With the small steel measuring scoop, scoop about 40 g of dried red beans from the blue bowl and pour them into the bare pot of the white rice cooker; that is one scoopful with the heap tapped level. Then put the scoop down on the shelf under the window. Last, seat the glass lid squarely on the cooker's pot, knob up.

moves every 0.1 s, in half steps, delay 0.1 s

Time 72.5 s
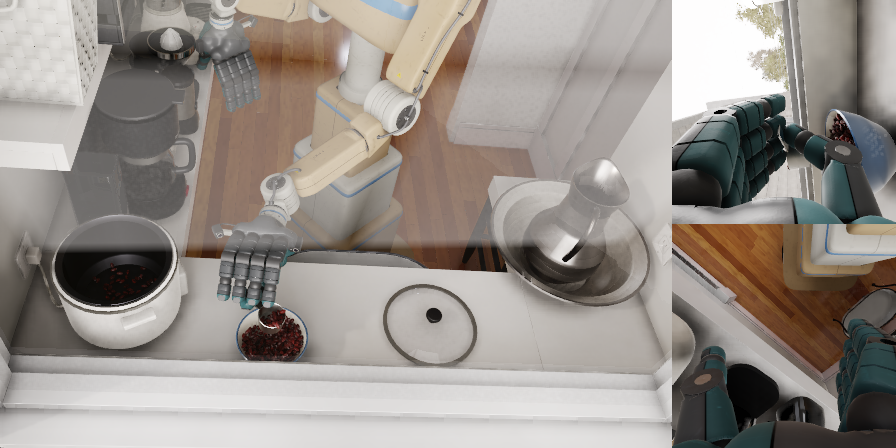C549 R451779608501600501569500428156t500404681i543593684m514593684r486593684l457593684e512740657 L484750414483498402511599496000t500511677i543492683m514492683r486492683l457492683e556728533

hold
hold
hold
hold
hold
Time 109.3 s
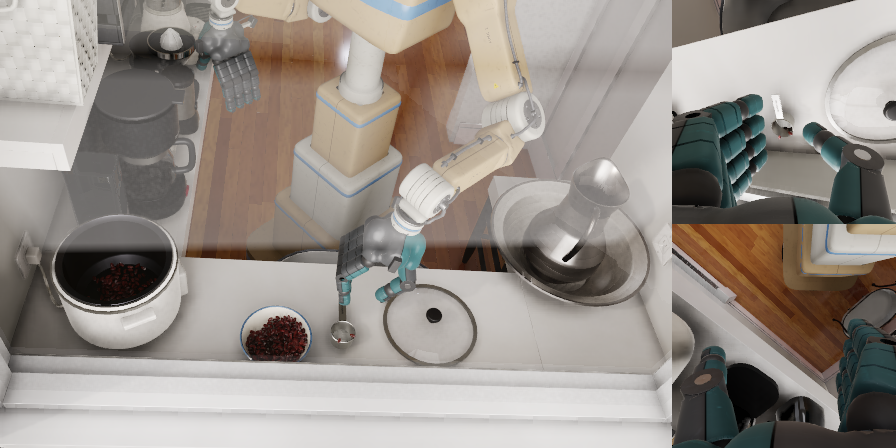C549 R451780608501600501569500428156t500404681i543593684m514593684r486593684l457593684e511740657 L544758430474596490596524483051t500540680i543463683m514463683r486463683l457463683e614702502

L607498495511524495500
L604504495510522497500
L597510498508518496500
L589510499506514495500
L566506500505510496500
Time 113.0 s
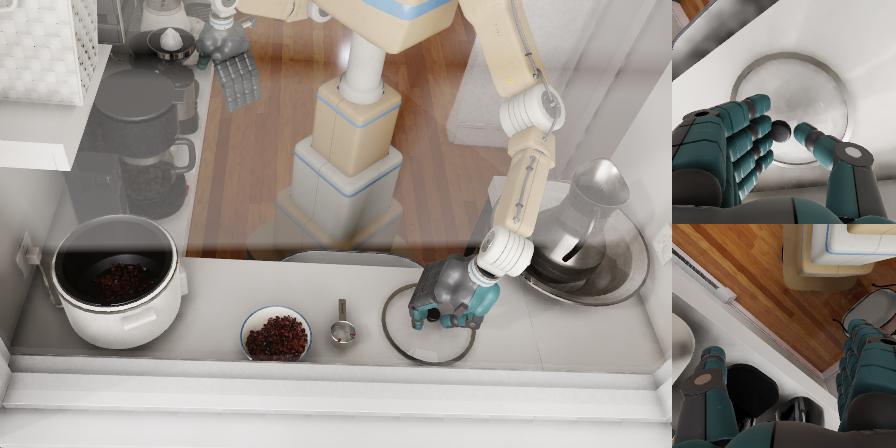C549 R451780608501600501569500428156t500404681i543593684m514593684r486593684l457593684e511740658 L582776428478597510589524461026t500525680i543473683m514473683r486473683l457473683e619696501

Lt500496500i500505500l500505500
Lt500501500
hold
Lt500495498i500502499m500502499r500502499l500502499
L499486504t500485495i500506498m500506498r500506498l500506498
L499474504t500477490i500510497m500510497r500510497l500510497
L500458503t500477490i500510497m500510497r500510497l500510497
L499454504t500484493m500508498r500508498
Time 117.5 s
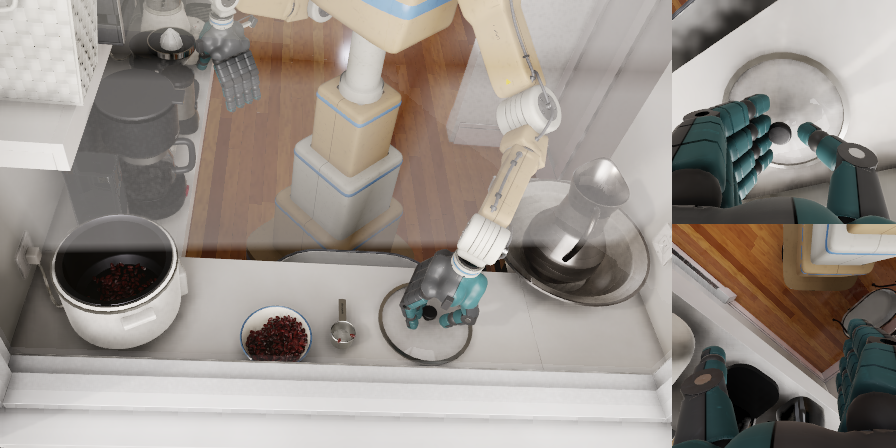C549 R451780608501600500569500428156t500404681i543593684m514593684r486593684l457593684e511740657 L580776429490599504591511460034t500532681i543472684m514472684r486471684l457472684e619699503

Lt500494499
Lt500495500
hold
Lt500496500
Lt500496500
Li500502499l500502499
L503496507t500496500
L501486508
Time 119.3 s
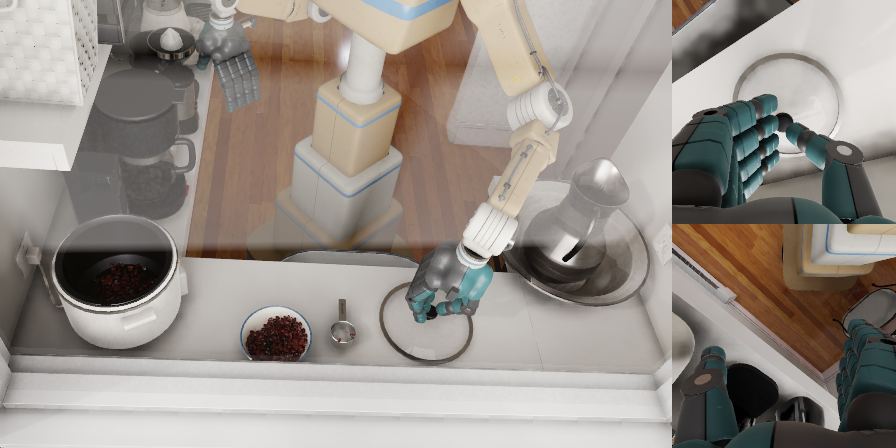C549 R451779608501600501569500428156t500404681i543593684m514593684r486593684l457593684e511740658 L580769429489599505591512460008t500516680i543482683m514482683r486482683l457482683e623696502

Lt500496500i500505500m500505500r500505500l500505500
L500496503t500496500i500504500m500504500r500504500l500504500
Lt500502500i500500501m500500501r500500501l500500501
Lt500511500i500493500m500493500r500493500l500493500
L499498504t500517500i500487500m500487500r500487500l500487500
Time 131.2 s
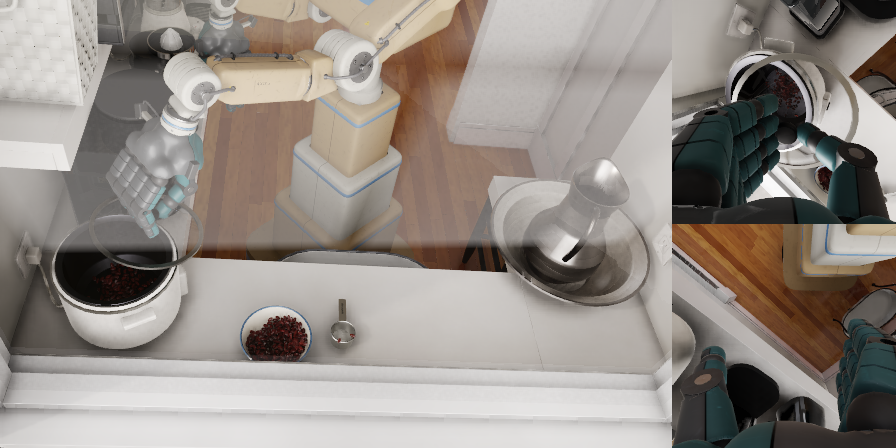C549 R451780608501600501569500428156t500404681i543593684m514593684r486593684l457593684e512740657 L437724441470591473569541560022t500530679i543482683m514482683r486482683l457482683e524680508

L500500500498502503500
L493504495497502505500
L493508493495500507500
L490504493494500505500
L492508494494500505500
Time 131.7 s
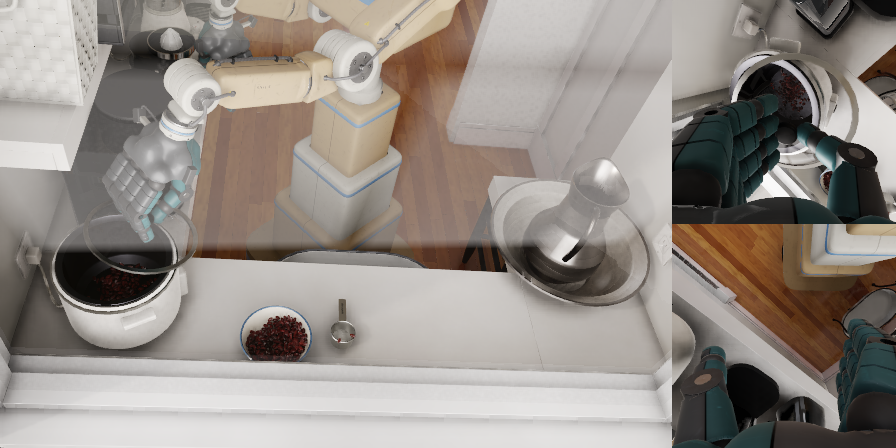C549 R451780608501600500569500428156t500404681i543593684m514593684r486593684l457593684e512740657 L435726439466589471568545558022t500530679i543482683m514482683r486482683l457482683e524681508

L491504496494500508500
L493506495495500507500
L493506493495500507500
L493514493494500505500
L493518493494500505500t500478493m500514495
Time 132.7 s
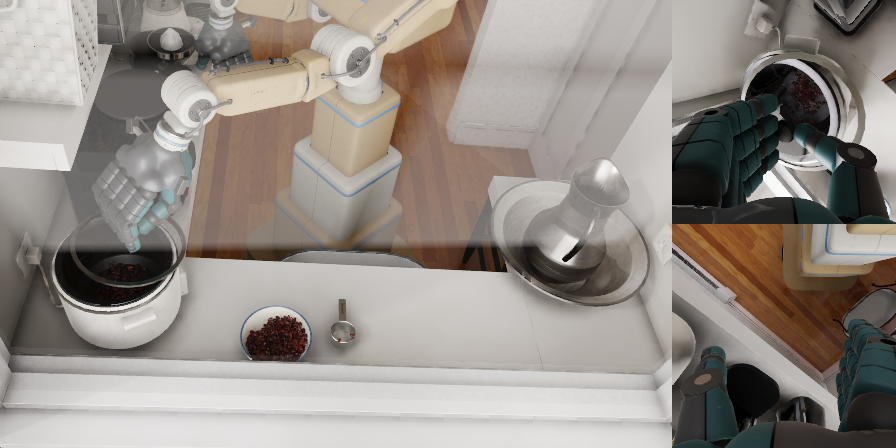C549 R451780608501600500569500428156t500404681i543593684m514593684r486593684l457593684e512740657 L430729435461585465565552555020t500527678i543481684m514481684r486481684l457481684e522679509

hold
hold
Lt500486496i500509497m500512495r500510496l500509497
L506506502t500495499i500503499m500504499r500503499l500503499
L506504502t500501500i500499500m500499500r500499500l500499500
L506502502t500502500i500499500m500499500r500499500l500499500
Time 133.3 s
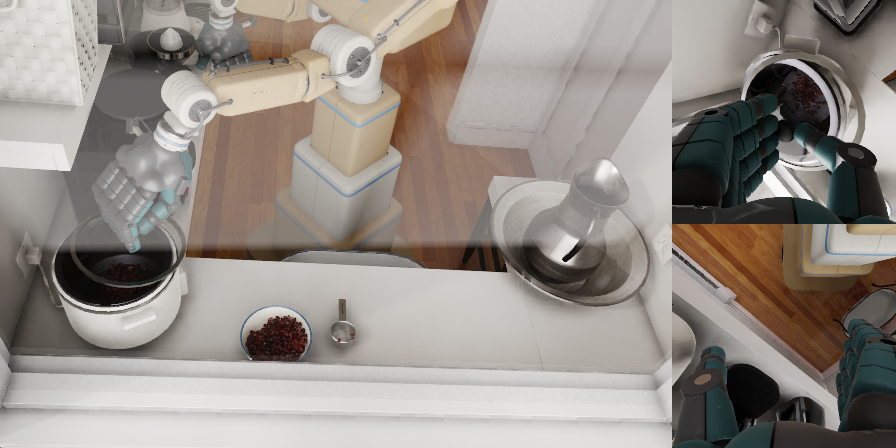C549 R451780608501600500569500428156t500404681i543593684m514593684r486593684l457593684e512740657 L430729435461585466565552555020t500527678i543481684m514481684r486481684l457481684e522679509

Lt500502500i500498500m500498500r500498500l500498500
Li500498500m500498500r500498500l500498500
Lt500502500
L504496505
L499494502498500503500
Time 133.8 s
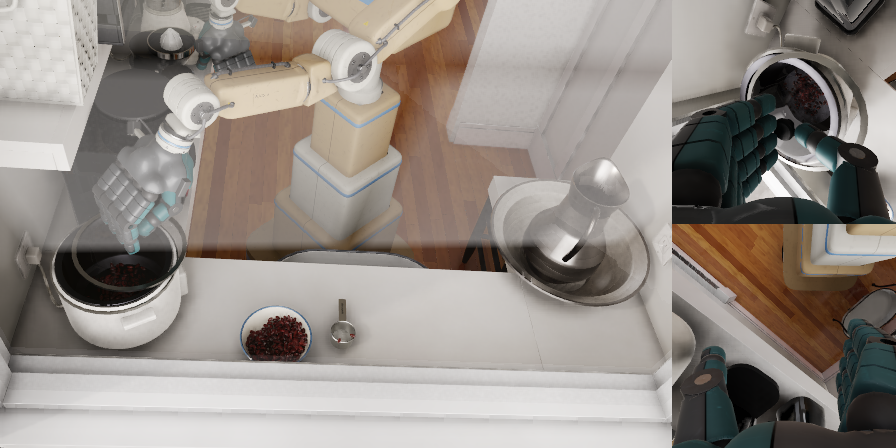C549 R451780608501600500569500428156t500404681i543593684m514593684r486593684l457593684e512740657 L430729435460585465564553555024t500529678i543479684m514479684r486479684l457479684e523681509

L495494497494500508500
L493494493491500509500t500501500
L493494493491500509500
L490492493492500511500
L490492493492500511500t500501501i500497500m500497500r500497500l500497500
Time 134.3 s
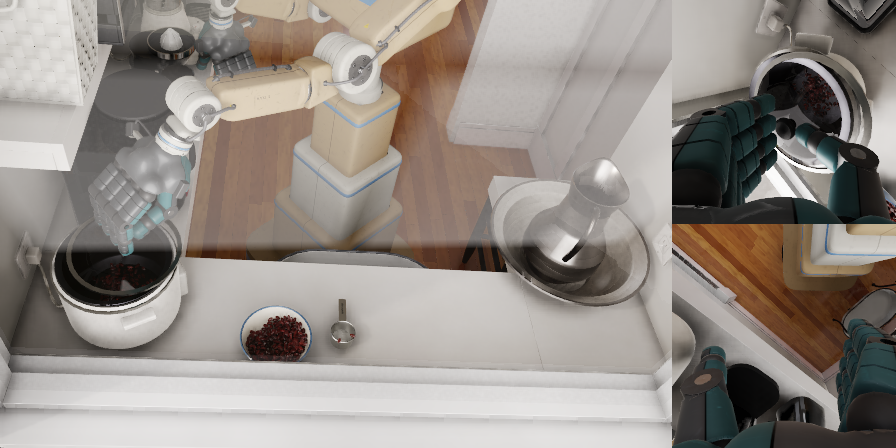C549 R451780608501600500569500428156t500404681i543593684m514593684r486593684l457593684e512740657 L427729432455580460561561552025t500530678i543479684m514479684r486479684l457479684e524684510

L492492494491500509500i500495500m500495500r500495500l500495500
L495494497493500507500
hold
L500494503498500503500t500500501
L502494504
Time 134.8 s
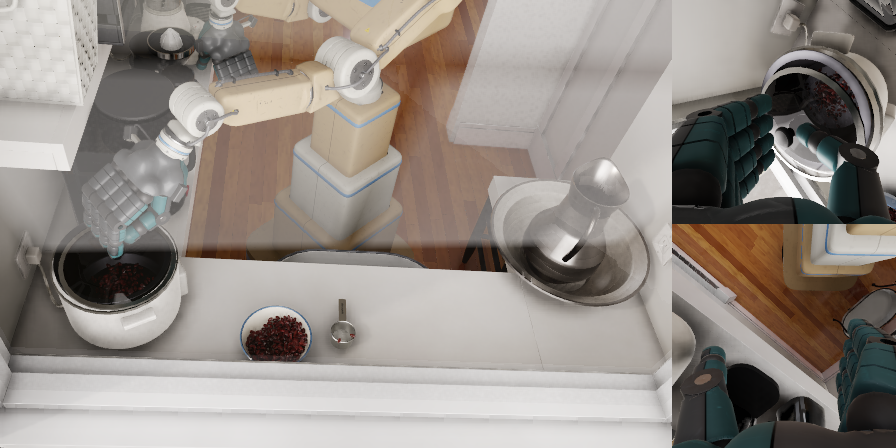C549 R451780608501600500569500428156t500404681i543593684m514593684r486593684l457593684e512740657 L425728430450574456556567548031t500531679i543474684m514474684r486474684l457474684e525686510

Lt500499501i500500499m500500499r500500499l500500499
Lt500498501
hold
Lt500499501
hold
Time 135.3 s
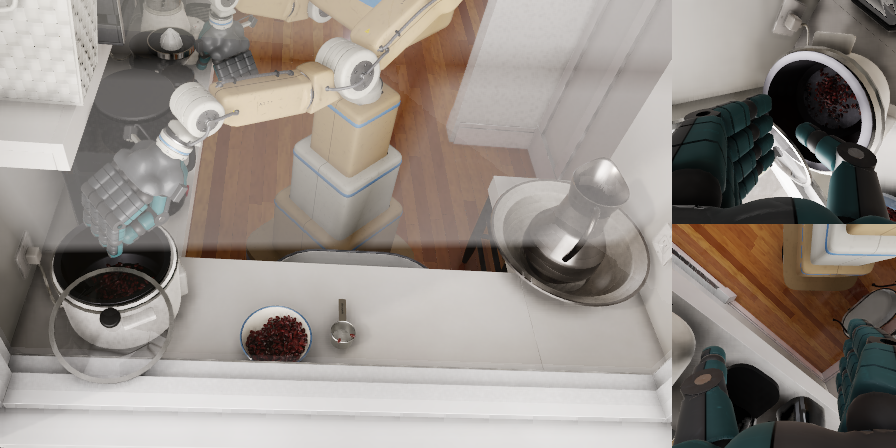C549 R451780608501600500569500428156t500404681i543593684m514593684r486593684l457593684e512740657 L425728430449574456556568548030t500530680i543474683m514474683r486474683l457474683e525687510

hold
hold
hold
hold
hold
L506490495498500503500t500505500i500495500m500495500r500495500l500495500
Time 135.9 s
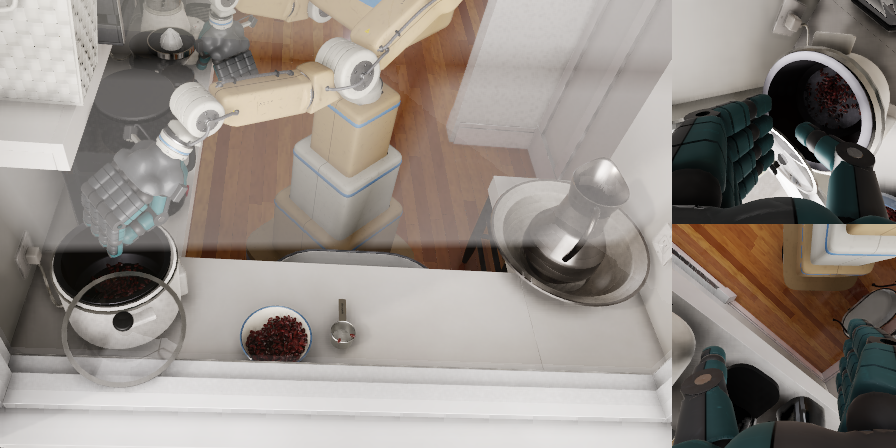C549 R451780608501600500569500428156t500404681i543593684m514593684r486593684l457593684e512740657 L425728430449574456556567548030t500530680i543474683m514474683r486474683l457474683e525687510

L510482483494498505500
L514474466490494510500
L515470454488492514500
L517478448487492515500
L516488450487494515500
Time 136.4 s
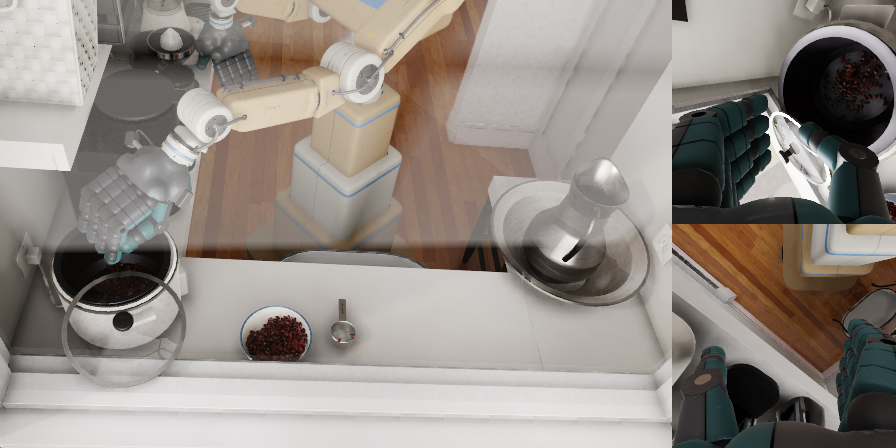C549 R451780608501600500569500428156t500404681i543593684m514593684r486593684l457593684e512740657 L427722419445564447547577544039t500534681i543469683m514469683r486469683l457469683e528687508

L516498453486494512500
L515502454488496511500
L513502465490496510500
L511500478493496507500
L509498494
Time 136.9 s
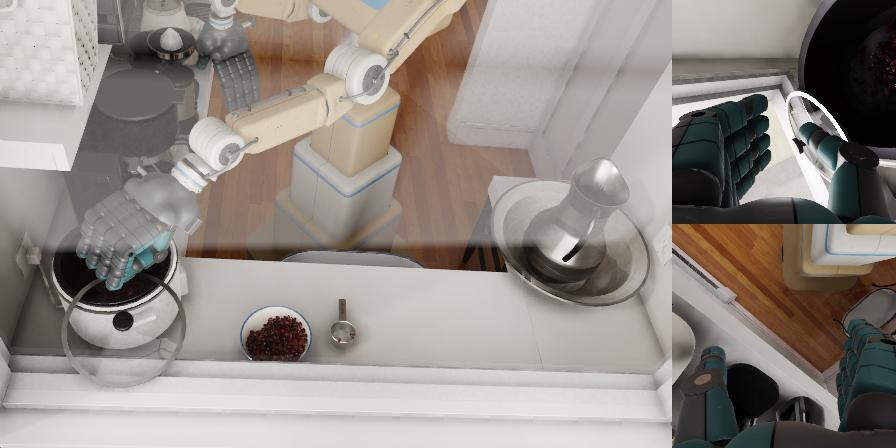C549 R451780608501600501569500428156t500404681i543593684m514593684r486593684l457593684e512740657 L430724408442554439538584539040t500534681i543469683m514469683r486469683l457469683e530686506

L508494503499500502500
L505494506
hold
hold
hold
hold
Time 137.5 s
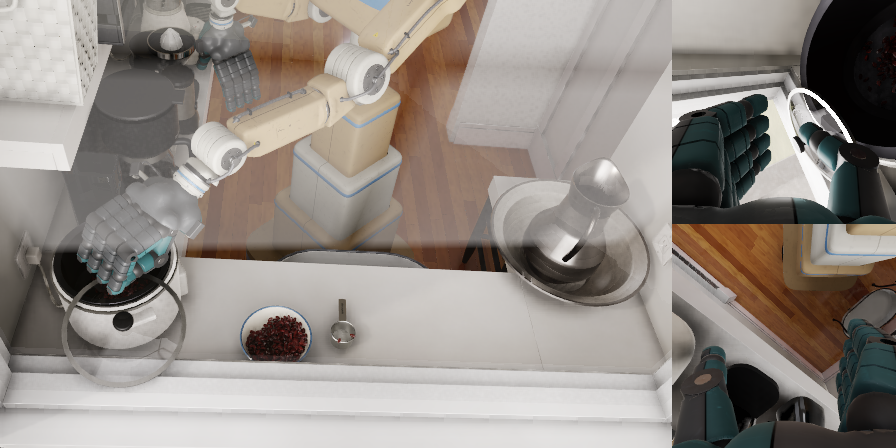C549 R451780608501600501569500428156t500404681i543593684m514593684r486593684l457593684e512740657 L430724406441553439537585538040t500534681i543469683m514469683r486469683l457469683e530685505

L505494511
L506492512
hold
hold
hold
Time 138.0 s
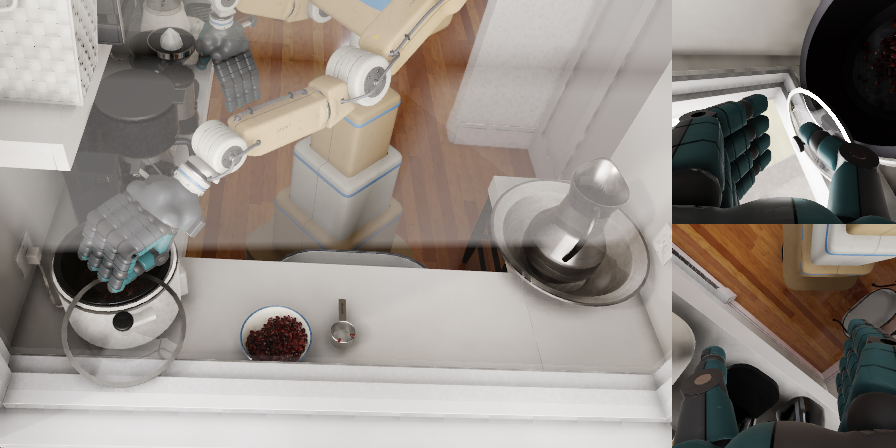C549 R451780608501600500569500428156t500404681i543593684m514593684r486593684l457593684e512740657 L430723407441553439537585538040t500534681i543469683m514469683r486469683l457469683e531687505

L504500505
L504504505
L503506507
L503506507
L504504508
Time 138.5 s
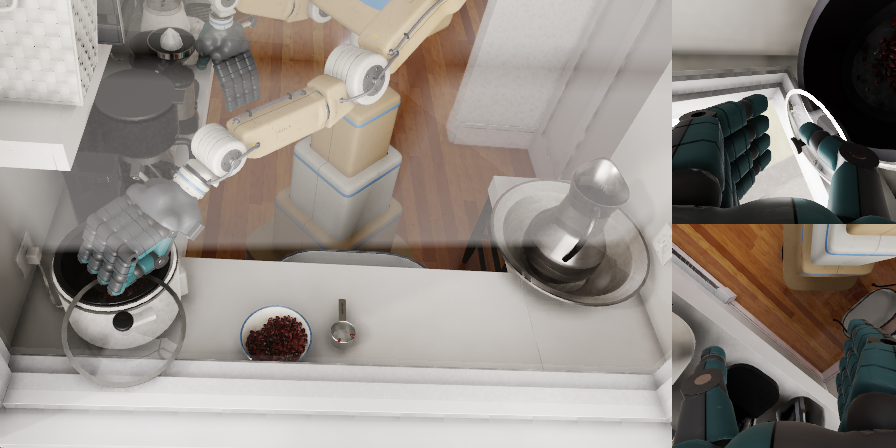C549 R451780608501600501569500428156t500404681i543593684m514593684r486593684l457593684e512740657 L430726407441553439537585538040t500534681i543469683m514469683r486469683l457469683e530686505

L503502510
L505502511
L505502511
L505502511
L505502511
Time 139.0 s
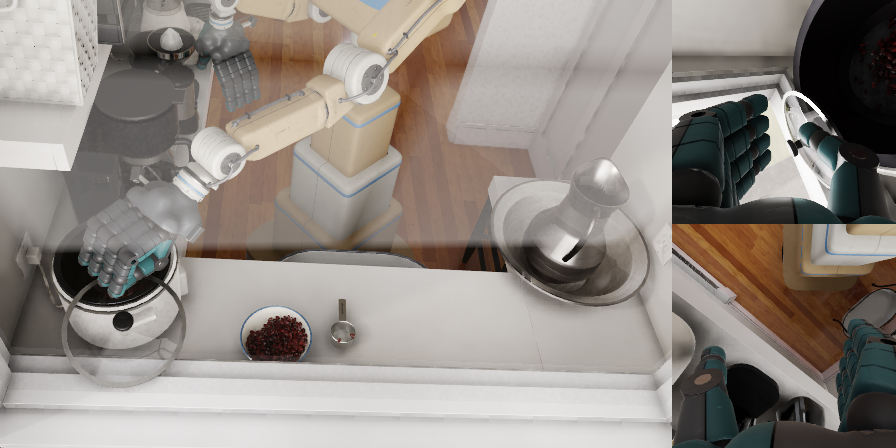C549 R451779608501600500569500428156t500404681i543593684m514593684r486593684l457593684e512740657 L430727407441553439537585538039t500534680i543469683m514469683r486469683l457469683e529686506

L505504511
L505504511
Lt500503500
L504502508
Lt500504501
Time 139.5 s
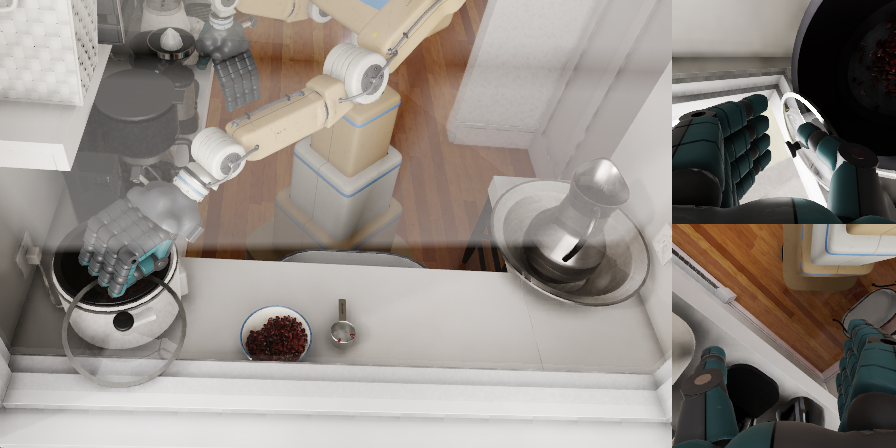C549 R451780608501600500569500428156t500404681i543593684m514593684r486593684l457593684e512740657 L429728408441553439537585538037t500532680i543469683m514469683r486469683l457469683e529686506

Lt500505501
Lt500506501
L505502511
L505500513t500507501
L505500518
L502500518t500507502
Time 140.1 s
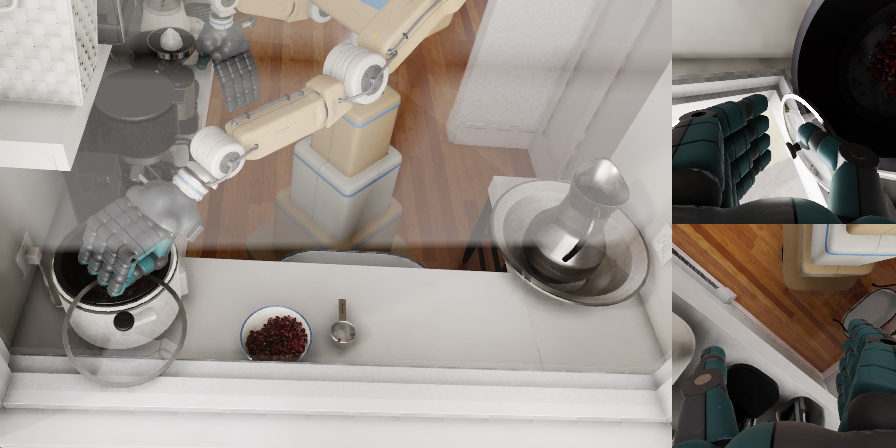C549 R451780608501600501569500428156t500404681i543593684m514593684r486593684l457593684e512740657 L429728409441553439537585538038t500533680i543469683m514469683r486469683l457469683e529686507

L501500520
L501500520
L501500520
L502498518
L502498514
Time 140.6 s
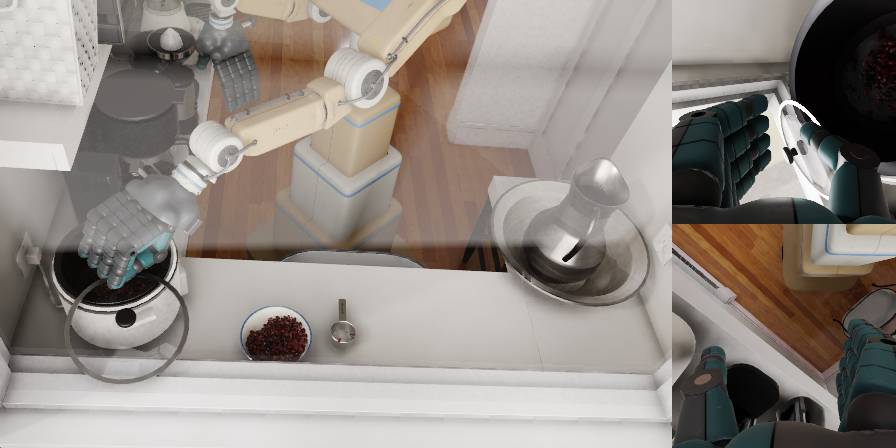C549 R451780608501600501569500428156t500404681i543593684m514593684r486593684l457593684e512740657 L428728412441553439537585538041t500536681i543469683m514469683r486469683l457469683e530690508

Lt500503500
Lt500502500
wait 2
L504496505t500502500
Lt500501500
L504492505
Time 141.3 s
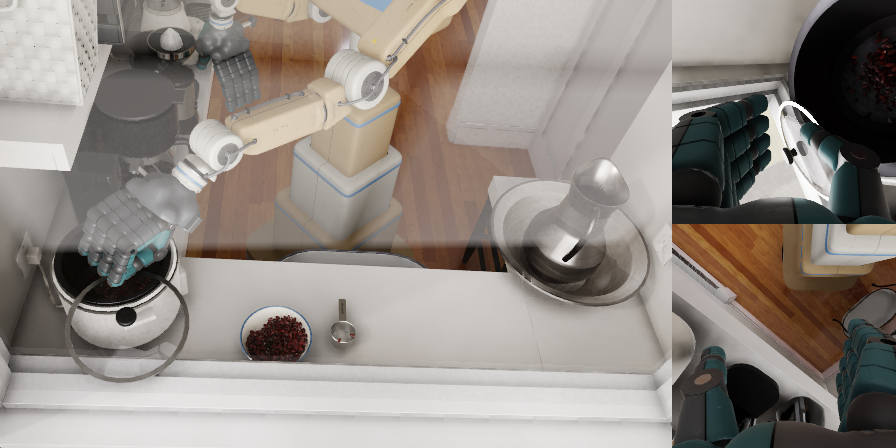C549 R451780608501600500569500428156t500404681i543593684m514593684r486593684l457593684e512740657 L428728413441553439537585538041t500536681i543469683m514469683r486469683l457469683e530691509

L504492505
L505490503t500501500
L505492503
L502490504
L502488504t500499500
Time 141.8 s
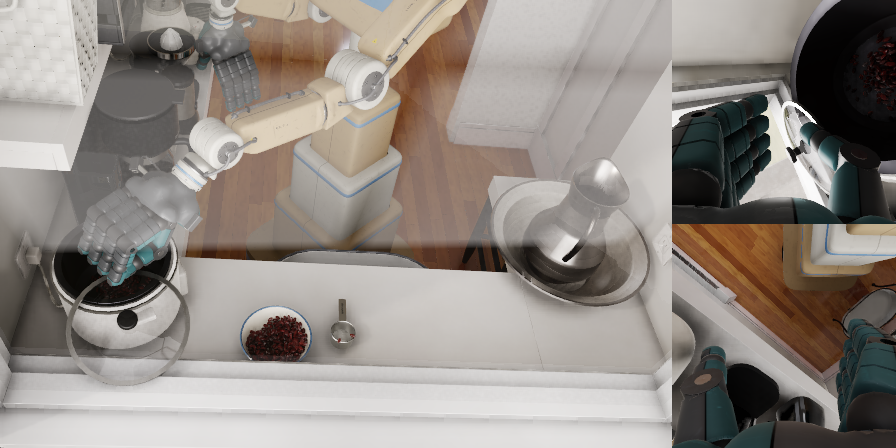C549 R451780608501600501569500428156t500404681i543593684m514593684r486593684l457593684e512740657 L428727413441553439537585538041t500536681i543469683m514469683r486469683l457469683e531691509

L504486505
L505486503
L505482503
L504478505
L504478505
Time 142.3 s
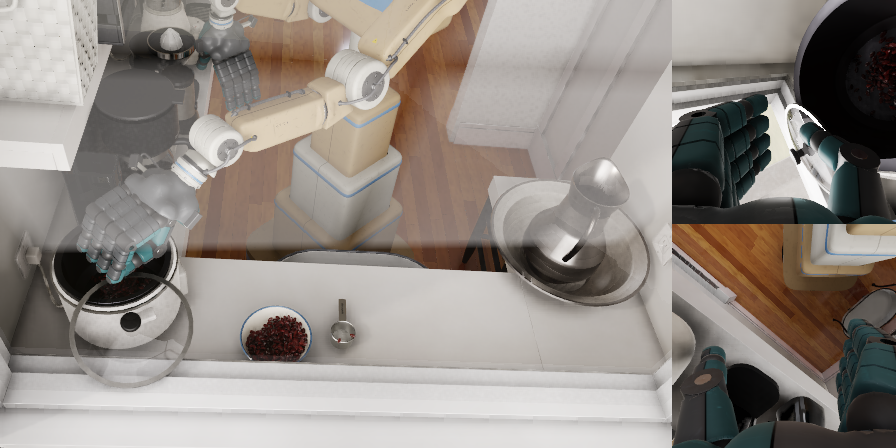C549 R451780608501600501569500428156t500404681i543593684m514593684r486593684l457593684e512740657 L428725413441553439537585538040t500535680i543469683m514469683r486469683l457469683e531691508

L502480504
L502484504
hold
hold
hold
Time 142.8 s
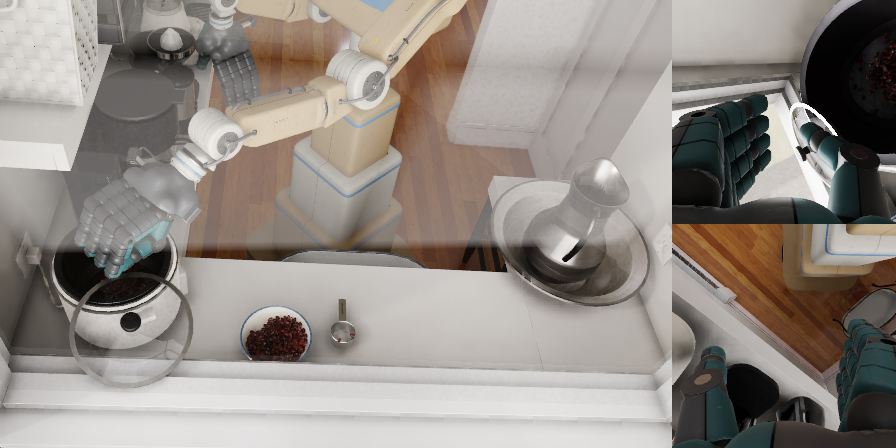C549 R451780608501600501569500428156t500404681i543593684m514593684r486593684l457593684e512740657 L428721413441553439537585538040t500535680i543469683m514469683r486469683l457469683e531691508

hold
hold
L503496502
hold
L503496502
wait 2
L507494507497502505500
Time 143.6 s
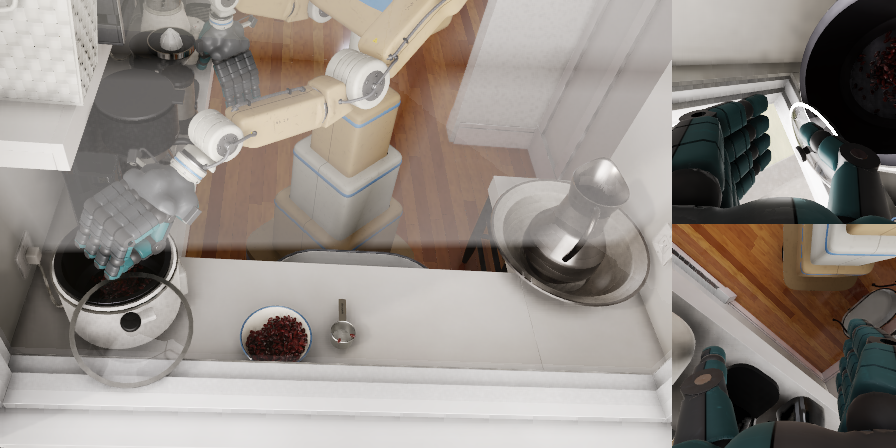C549 R451780608501600500569500428156t500404681i543593684m514593684r486593684l457593684e512740657 L428722412441553439537585538040t500535680i543469683m514469683r486469683l457469683e531690508

L515494510493502510500
L526494516490504515500
L533490519485506521500
L542494520484506526500
L550496523483506527500
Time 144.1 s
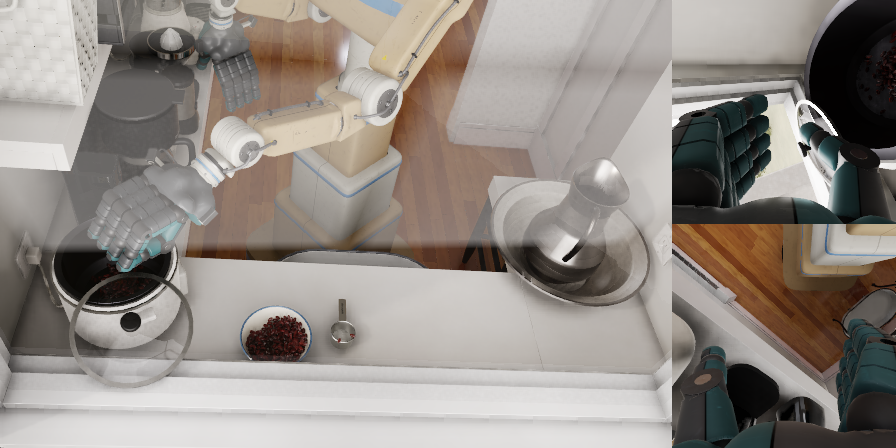C549 R451780608501600500569500428156t500404681i543593684m514593684r486593684l457593684e512740657 L433720415433539437527592529040t500535680i543469683m514469683r486469683l457469683e540703510

L557500523483506527500
L564504521483504527500
L572512516483500527500
L576524514486498527500
L573538507489496526500
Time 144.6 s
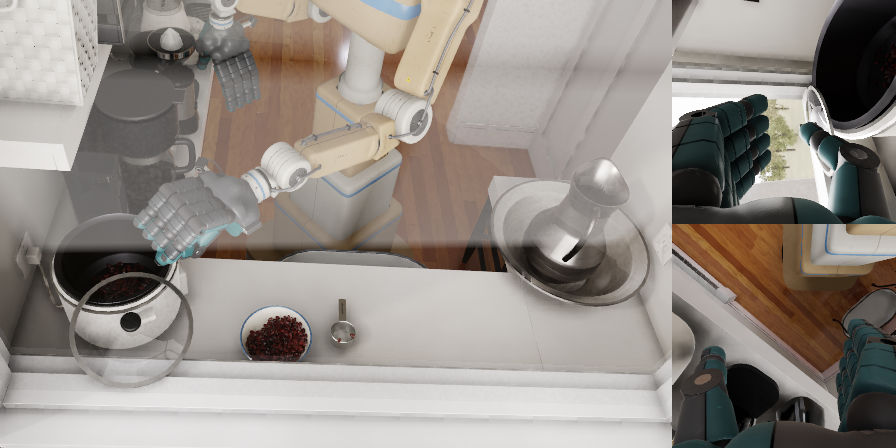C549 R451779608501600500569500428156t500404681i543593684m514593684r486593684l457593684e512740657 L452723420425509435501599513040t500535680i543469683m514469683r486469683l457469683e564723520

L564546499490492527500
L543548494495490524500
L523546495500488517500
L513542492501486513500
L507538490500488510500
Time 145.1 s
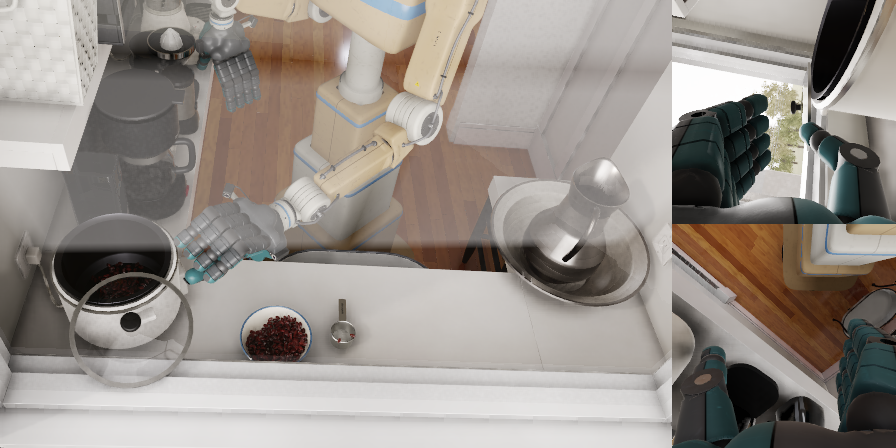C549 R451780608501600501569500428156t500404681i543593684m514593684r486593684l457593684e512740657 L463736418431493428481598508040t500535680i543469683m514469683r486469683l457469683e566727525

L501528496501490508500
L498514499
hold
hold
hold
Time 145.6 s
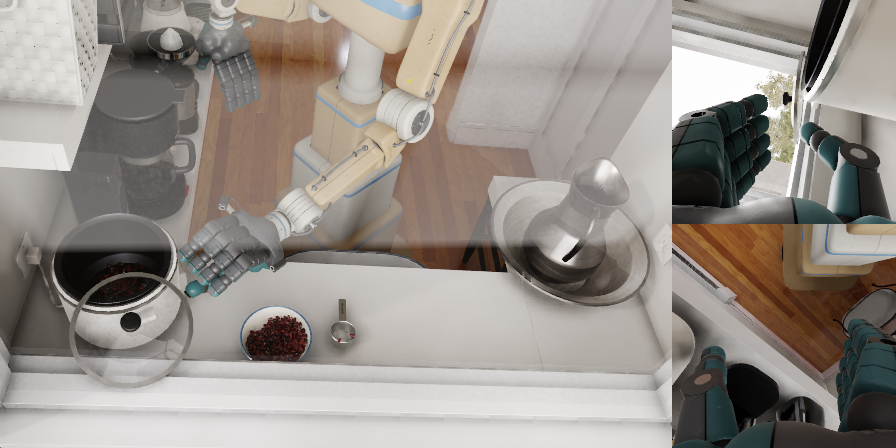C549 R451779608501600501569500428156t500404681i543593684m514593684r486593684l457593684e512740657 L463741416435490425477597508040t500535680i543469683m514469683r486469683l457469683e562725525

hold
hold
L498494503
hold
L498494503
hold
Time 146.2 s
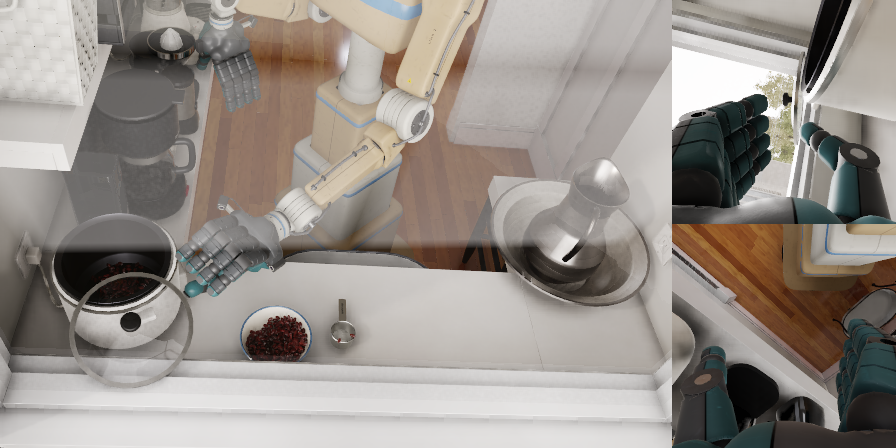C549 R451780608501600501569500428156t500404681i543593684m514593684r486593684l457593684e512740657 L463741416435491425477597508040t500535680i543469683m514469683r486469683l457469683e562725525

hold
hold
L496496499501500498500
L492498494502498497500
L489498492503498495500
L489500492503498495500
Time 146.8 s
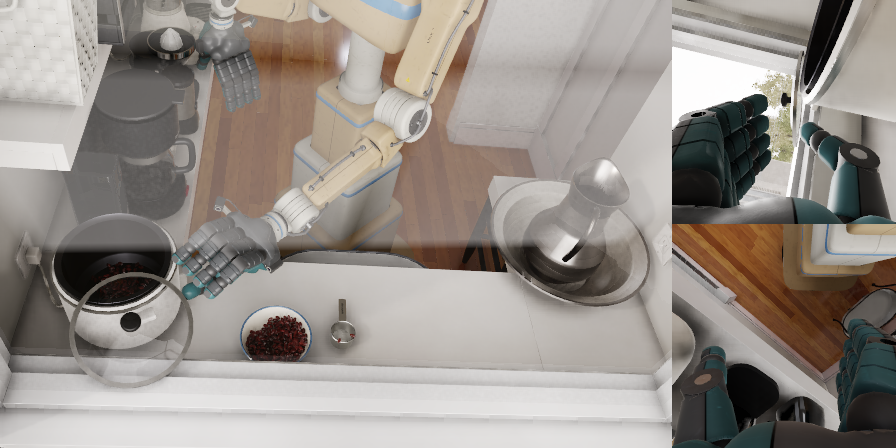C549 R451780608501600501569500428156t500404681i543593684m514593684r486593684l457593684e512740657 L461741415435493424479597509040t500535680i543469683m514469683r486469683l457469683e560724523

L489498492503498495500
L487498491503498495500
L489500492503498495500
L489498492503498495500
L489500492503496495500
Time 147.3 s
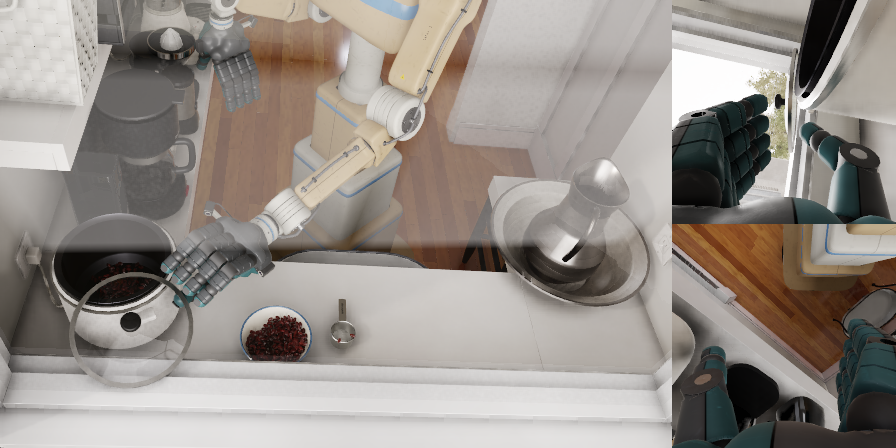C549 R451780608501600501569500428156t500404681i543593684m514593684r486593684l457593684e512740657 L457743411436498423482598512040t500535680i543469683m514469683r486469683l457469683e556721521

L487496491502496497500t500497500i500502500m500502500r500502500l500502500
L489498492502498497500t500495500i500505500m500505500r500505500l500505500
L490496493t500495500
L492496494t500499500i500499500m500499500r500499500l500499500
L493494495t500494499i500501500m500501500r500501500l500501500
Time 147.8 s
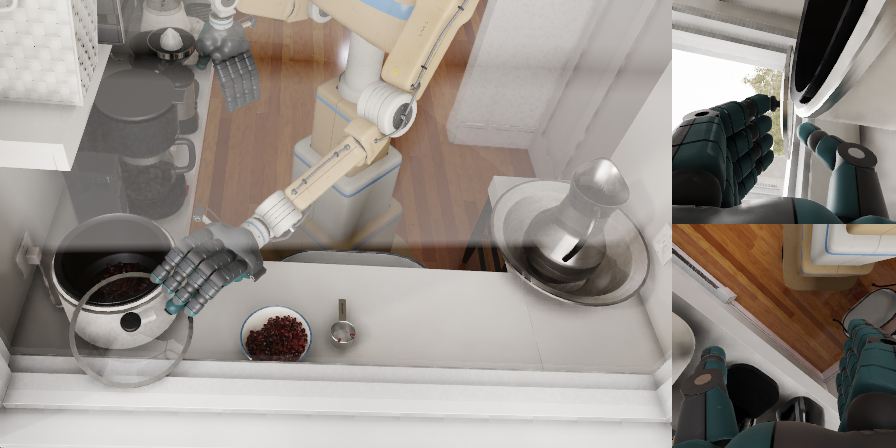C549 R451780608501600501569500428156t500404681i543593684m514593684r486593684l457593684e512740657 L454744407438501422485598513033t500531680i543473683m514473683r486473683l457473683e549715517

L497494500t500498500i500502500m500502500r500502500l500502500
Lt500495499i500502500m500502500r500502500l500502500
Lt500489497i500505499m500505499r500505499l500505499
Lt500497500i500504500m500504500r500504500l500504500
Lt500497500i500504500m500504500r500504500l500504500
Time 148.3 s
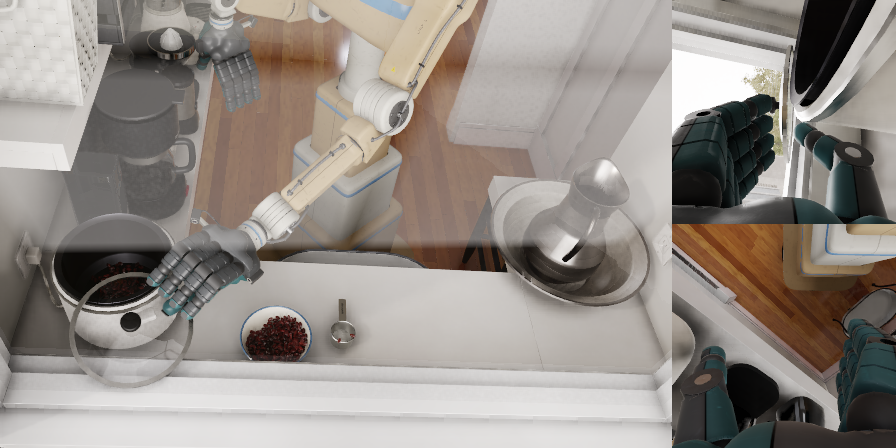C549 R451779608501600501569500428156t500404681i543593684m514593684r486593684l457593684e512740657 L453744407438501422485598513023t500525679i543476683m514476683r486476683l457476683e548713516

Lt500498502i500503501m500503501r500503501l500503501
Lt500497501i500504500m500504500r500504500l500504500
Lt500497500i500504500m500504500r500504500l500504500
Lt500495500i500505500m500505500r500505500l500505500
Lt500495500i500504500m500504500r500504500l500504500
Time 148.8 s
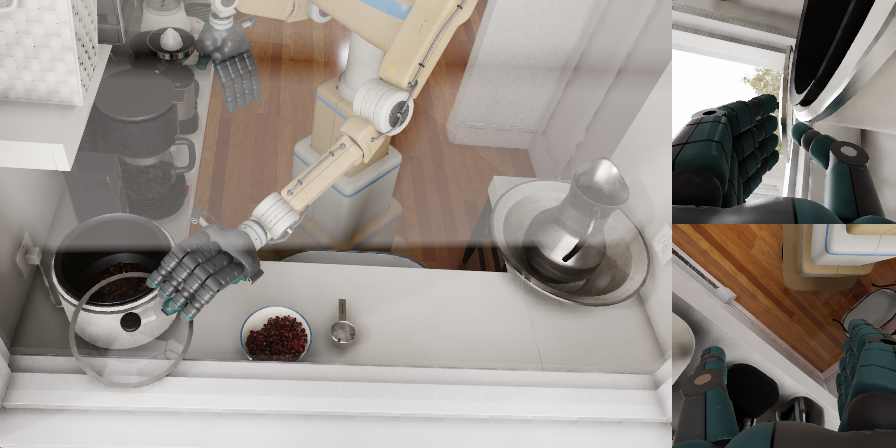C549 R451780608501600501569500428156t500404681i543593684m514593684r486593684l457593684e512740657 L453744407438501422485598513014t500521680i543482683m514482683r486482683l457482683e548713516

Li500504500m500504500r500504500l500504500
Lt500495500i500505500m500505500r500505500l500505500
Lt500495500
Lt500495500i500505500m500499500r500505500l500505500
Lt500501500i500505500r500505500l500505500
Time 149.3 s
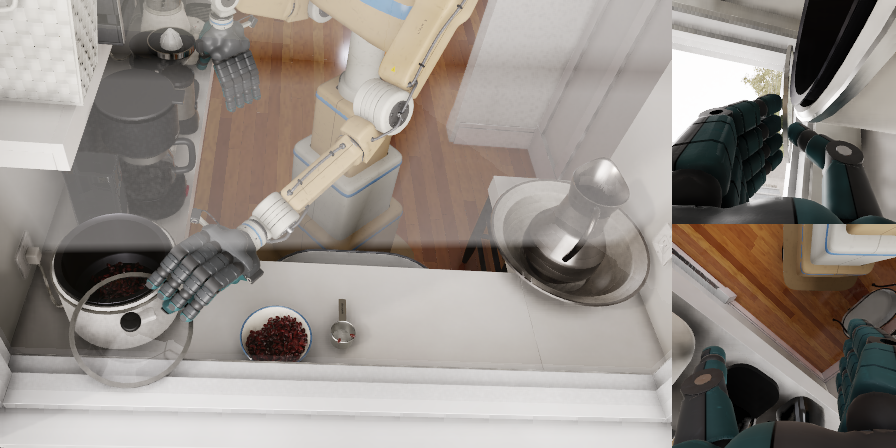C549 R451779608501600501569500428156t500404681i543593684m514593684r486593684l457593684e512740657 L453744407438501422485598513004t500517681i543487684m514487684r486487684l457487684e548713516

Li500506500r500506500l500506500
Lt500493497i500503499m500503499r500503499l500503499
Lt500485494i500505498m500504498r500505498l500505498
Lt500479491i500507497m500506497r500507497l500507497
Lt500481492
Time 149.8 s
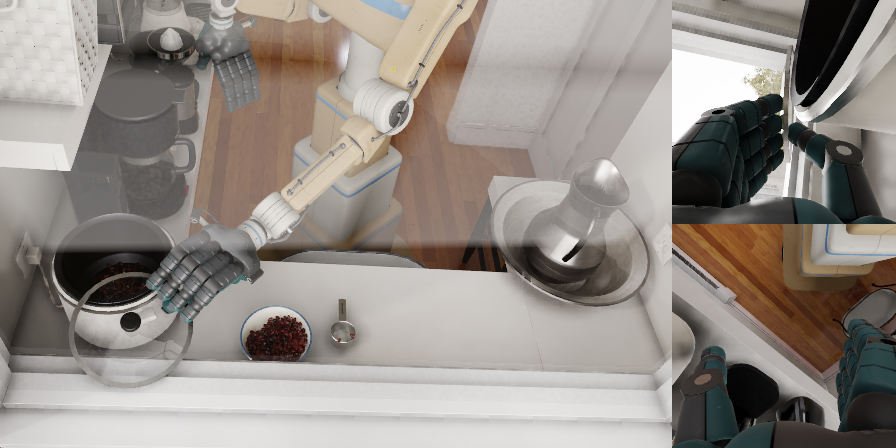C549 R451780608501600501569500428156t500404681i543593684m514593684r486593684l457593684e512740657 L453744407438501422484598513002t500516680i543488684m514488684r486488684l457488684e548713516

Li500508496m500507496r500508496
hold
Lm500507497l500507497
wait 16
L504492512498502499500
L507490522497502498500
L509488526495502497500
L509486529494502498500
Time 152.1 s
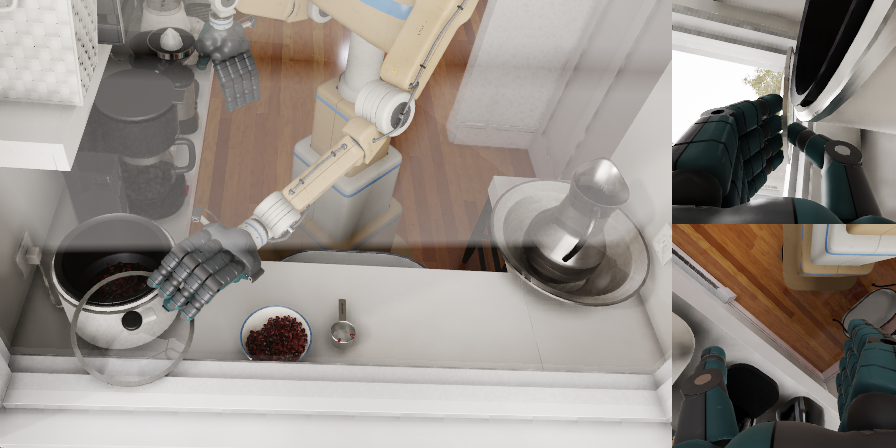C549 R451780608501600501569500428156t500404681i543593684m514593684r486593684l457593684e512740657 L453743408437500422485598513001t500515680i543488684m514488684r486488684l457488684e550715517

L508486530492502497500
L506486529492504497500
L508488527491504499500
L509488526491502499500
L507488525492502497500
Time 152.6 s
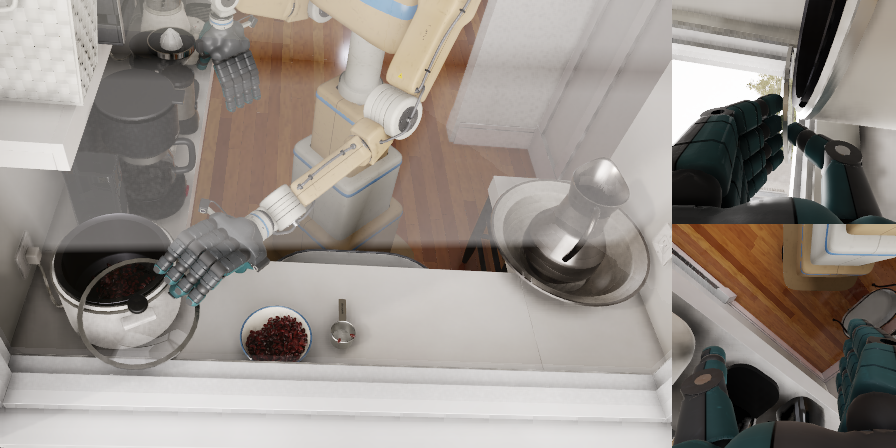C549 R451780608501600501569500428156t500404681i543593684m514593684r486593684l457593684e512740657 L455742414435497424487599508001t500515680i543488684m514488684r486488684l457488684e555721522

L507488522492502497500
L504490515494502498500
hold
hold
hold
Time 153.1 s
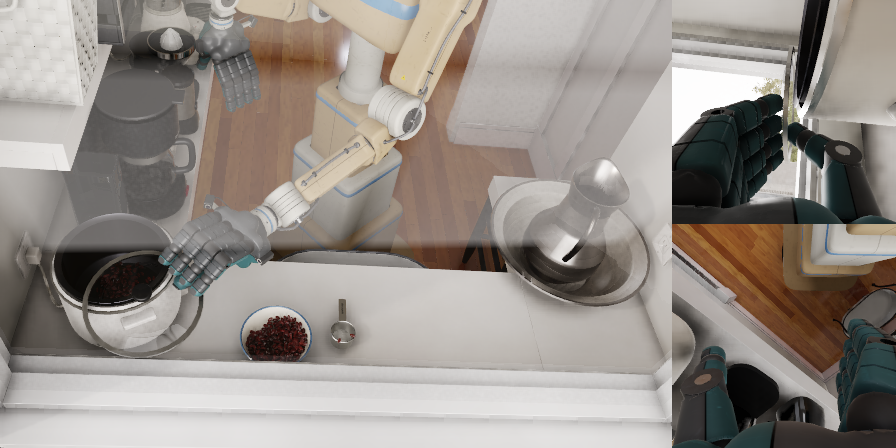C549 R451779608501600501569500428156t500404681i543593684m514593684r486593684l457593684e512740657 L456741418434494425488599503001t500515680i543488684m514488684r486488684l457488683e557724525

hold
hold
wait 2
L505492518495502497500
L506492529491504496500t500483493m500508497
L508496537488504496500
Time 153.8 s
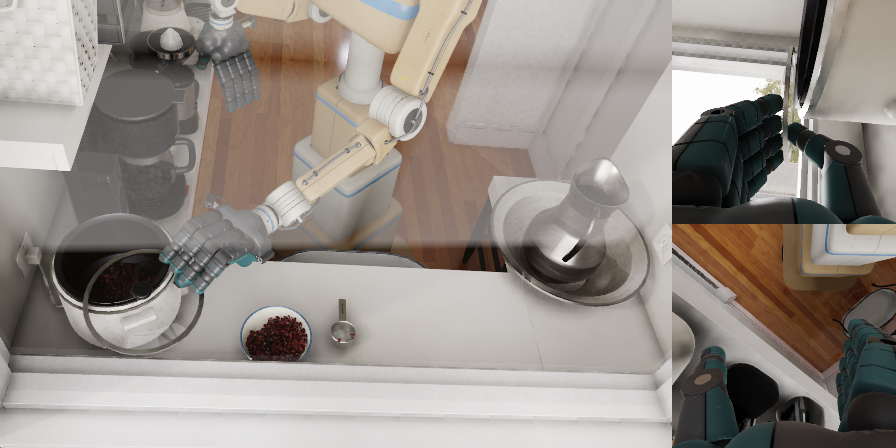C549 R451780608501600501569500428156t500404681i543593684m514593684r486593684l457593684e512740657 L457741420433493426490599500001t500515680i543488684m514488684r486488683l457488683e559726527

L507496539488504496500
L506498541488504496500
L504498540490504498500
L501498540494506498500
L498494540
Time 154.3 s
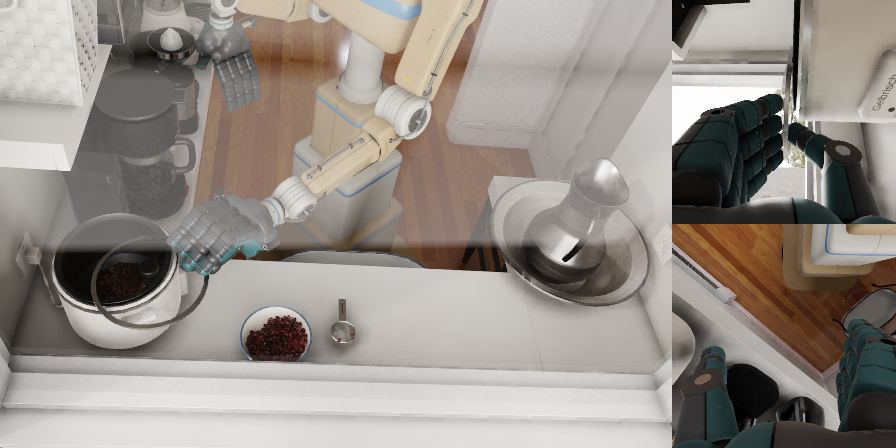C549 R451780608501600501569500428156t500404681i543593684m514593684r486593684l457593684e512740657 L458742430431488429492599491001t500515680i543488683m514488683r486488683l457488683e562729532

L497496539500504500500
L494496540500506500500
L491496540
L488496538500504500500
L485498536500504500500
